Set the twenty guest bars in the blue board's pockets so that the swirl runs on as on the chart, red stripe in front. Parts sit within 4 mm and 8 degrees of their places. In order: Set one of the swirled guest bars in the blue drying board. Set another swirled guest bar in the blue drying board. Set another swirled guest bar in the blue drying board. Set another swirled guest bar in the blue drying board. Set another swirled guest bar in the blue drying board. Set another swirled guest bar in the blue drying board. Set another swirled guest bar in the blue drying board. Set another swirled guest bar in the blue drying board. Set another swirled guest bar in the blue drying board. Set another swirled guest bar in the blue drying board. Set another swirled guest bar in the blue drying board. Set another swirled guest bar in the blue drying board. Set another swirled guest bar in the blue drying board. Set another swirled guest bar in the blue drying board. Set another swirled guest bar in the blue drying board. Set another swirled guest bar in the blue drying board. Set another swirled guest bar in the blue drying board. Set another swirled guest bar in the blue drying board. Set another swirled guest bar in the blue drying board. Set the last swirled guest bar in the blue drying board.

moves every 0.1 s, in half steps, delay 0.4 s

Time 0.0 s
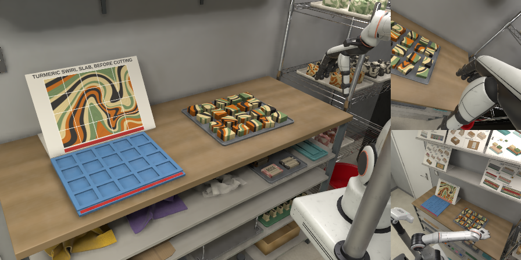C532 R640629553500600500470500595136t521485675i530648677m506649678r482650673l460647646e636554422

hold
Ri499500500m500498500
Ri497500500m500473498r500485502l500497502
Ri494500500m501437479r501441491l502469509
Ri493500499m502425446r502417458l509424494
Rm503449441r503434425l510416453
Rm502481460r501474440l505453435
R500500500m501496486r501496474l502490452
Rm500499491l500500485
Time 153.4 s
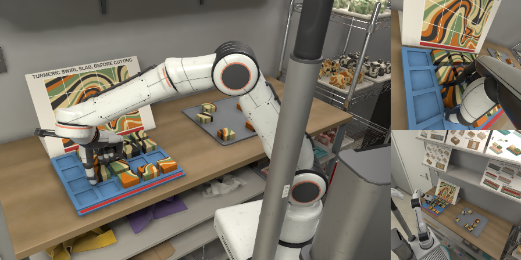C532 R430673464500600500519500598043t521522677i522610678m509562595r486560583l469557576e524569424

Rt500499500i500501500m500500501
Rt500498500i500502500
Rt500497500i500503500
Ri500503500
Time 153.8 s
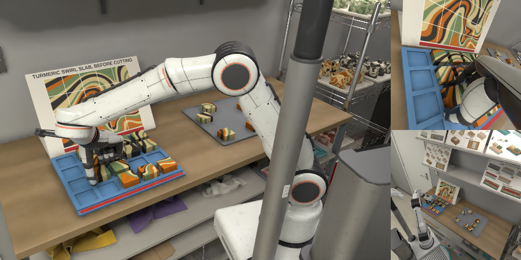C532 R430673464500600500518500598044t521521677i522611678m509562594r486560583l469557576e524569424

Rt500498500i500503500
R502496501
R502480501i500502500
R502460504t500497500i500503500m500500501r500500501l500500501
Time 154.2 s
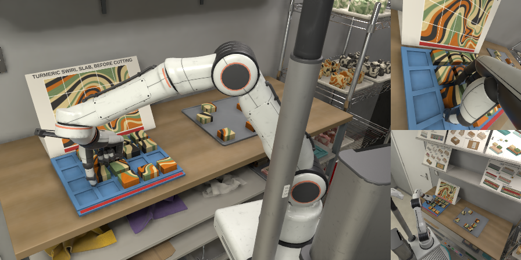C532 R430673464500600500519500598048t521518677i522613678m509562595r486560583l469557576e524569424

R517444520500494500500t500498500m500499505r500498504l500499502
R533442542500486500500m500499507r500498507l500500504
R552454564500478500500m500500507r500499507l500500504
R562474577500474500500m500501505r500499504l500500504
R568486583500472500500r500500503
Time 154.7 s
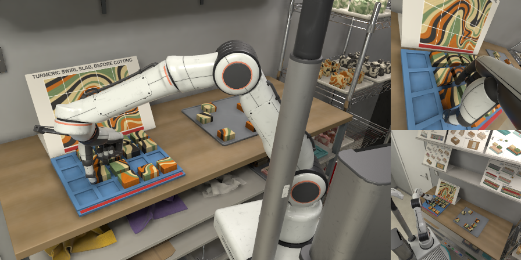C532 R430668464500600500518500598052t521516677i522616678m509562596r486559584l469557577e528567425

R566492585500472500500l501500502
R568496586502472501500m500500501l501499502
R568498586502472501500
R568498586502472501500
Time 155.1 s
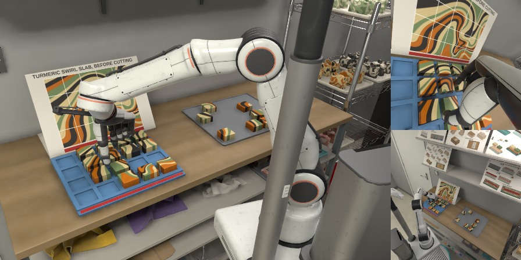C532 R441660479500600500501500600053t521515677i522617678m509562604r486557592l469557582e544559428

R568498586502472501500
R568498586502472501500l500500501
R566496585502474501500
R564496581502476501500
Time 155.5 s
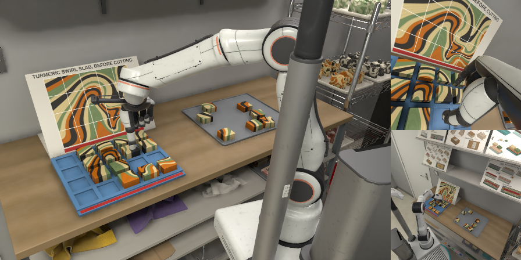C532 R455659498501600499478501598053t521515677i522617678m509562605r486557593l470556584e557555430

R561498576502476501500
R556498572503478502500
R554498568503480502500
R552498564502480501500
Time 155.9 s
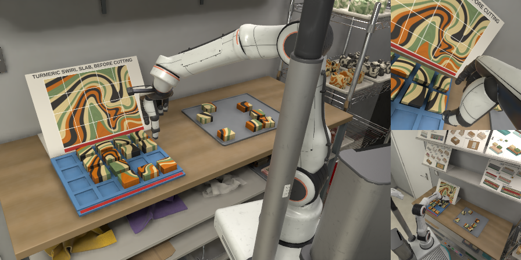C532 R470659517501600499458501591053t521515677i522617678m509562606r486557593l469556585e564554431

R550498563502480501500
R550498563503480500500
R554498565501480498500
R556498569500478500500
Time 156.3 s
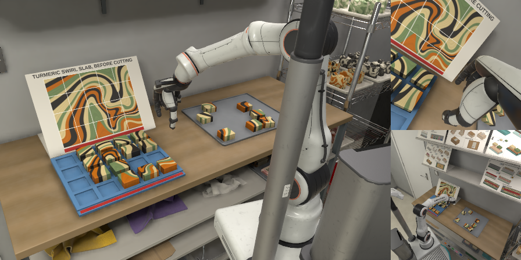C532 R481659532500600499443500582053t521515677i522617678m509562606r486557593l469556585e565555435

R559498574500476500500
R563498580502474501500
R566500585502472501500
R568500586500472500500
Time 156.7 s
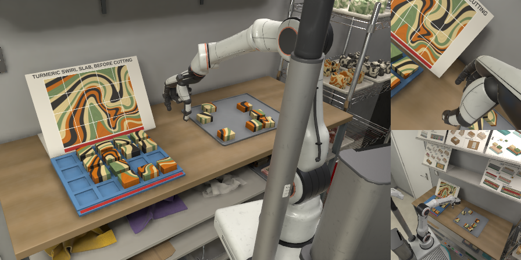C532 R492659547500600500430501572053t521515677i522617678m509562606r486557593l469556585e564556443

R568502586500472500500
R568506586500472500500
R563512580500474500500
R556520572502476501500
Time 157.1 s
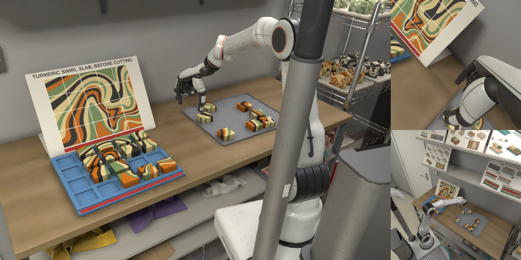C532 R506659565500600500417500556053t521515677i522617678m509562606r486557593l469556585e564562459

R547526558502482501500
R529530534500490500500
R512524514501494498500
R503512502
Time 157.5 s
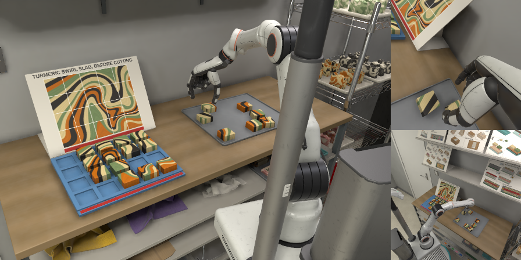C532 R518660581500600499408500539053t521515677i522617678m509562606r486557593l469556585e566570474

R501502498
hold
hold
hold
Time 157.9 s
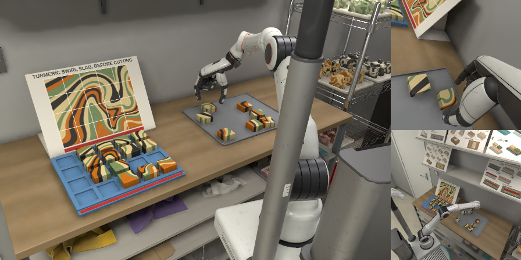C532 R525667590500600499404500529053t521515677i522617678m509562606r486557593l469556585e568580485

hold
R500498497
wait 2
R500498497
hold
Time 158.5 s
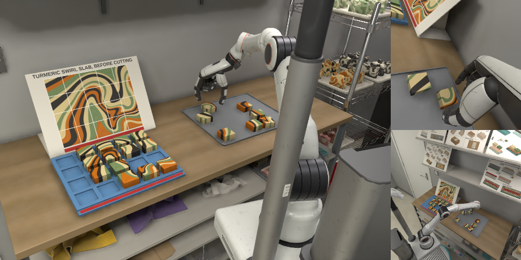C532 R525667590500600500404500529053t521515677i522617678m509562606r486557593l469556585e568579485

hold
R500514497500498500500
R497530498500496500500t500502499i500498500
R497536498500496500500t500504499i500495500
R500526497t500505500i500495500
R502516497t500505500i500495500
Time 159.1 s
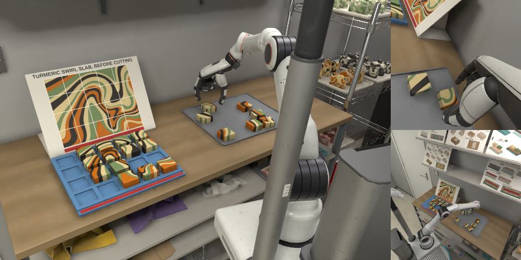C532 R525667590500600500404500529053t521515677i522617678m509562606r486557593l469556585e568580485

R501508498t500504500i500495500
Rt500504500i499500500
Rt500502500i500498500m500500499l501500499
Rt500504500i500495500m500500496r500500496l501500496
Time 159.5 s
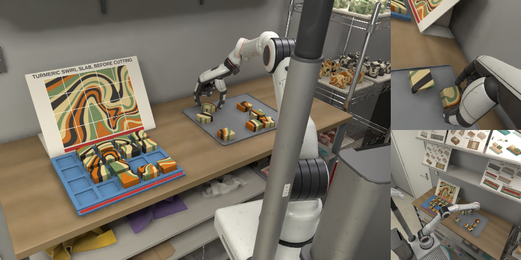C532 R524674590500600500404500527047t521519676i522613678m509562606r486557593l469556585e568581487

Ri501495500m500499495
R501496498t500505500i501494500m500500495r500500496l501500496
R501480498t500506500m500500495r499500496l500501496
R501460496m500500496r499500496
R492442481500508500500m500500496r500501497l500501497
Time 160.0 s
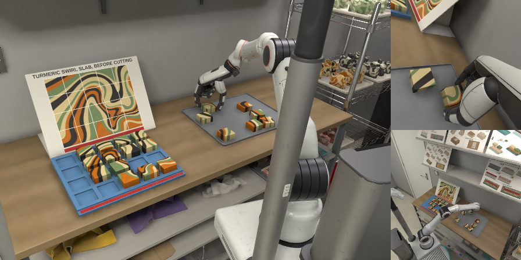C532 R524675590500600500404500527044t521521677i521611678m509562604r486557592l470556583e568582487

R480434460500518500500
R466444435500528500500m500501498r500502498
R460468417500534500500
R456484409500536500500
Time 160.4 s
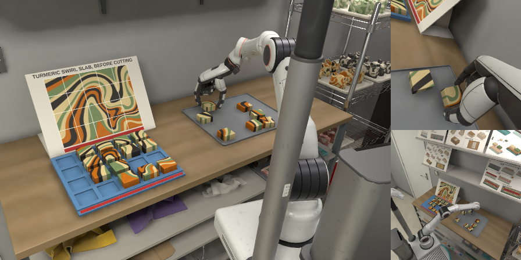C532 R524670589500600500404500528043t521522677i522610678m509562597r486557586l469557578e568578483

R454490408500536500500
R455494411500538500500
R456496412501538498500
R460496420501532498500
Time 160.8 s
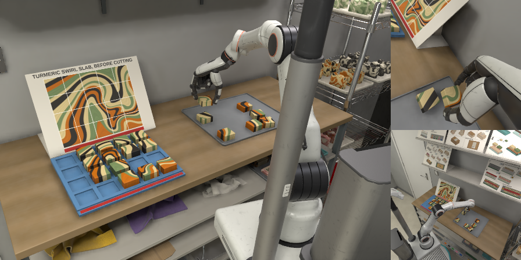C532 R516660575500600500413500549044t521522677i522611678m509563594r486559584l469557576e566564463

R464496431500528500500
R468498436498526499500
R470498440498524499500
R470498443497524500500
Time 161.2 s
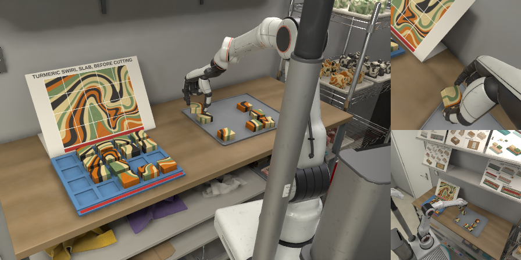C532 R506660555500600501430499572044t521522677i522611678m509563594r486559584l470557576e567556443

R470498443499524502500
R472498444500522500500
R472498441498522499500
R470498440498526499500
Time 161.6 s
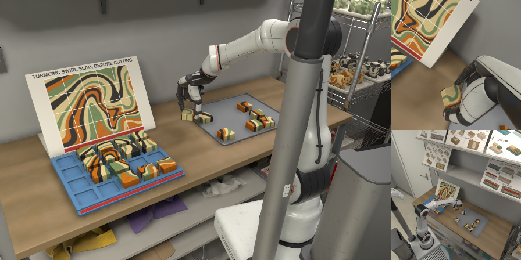C532 R499660542500600500446500584044t521522677i522611678m509563594r486559584l470557576e568554433

R468500436498528499500
R464500428498532499500
R460500420498536499500
R457500415498536499500
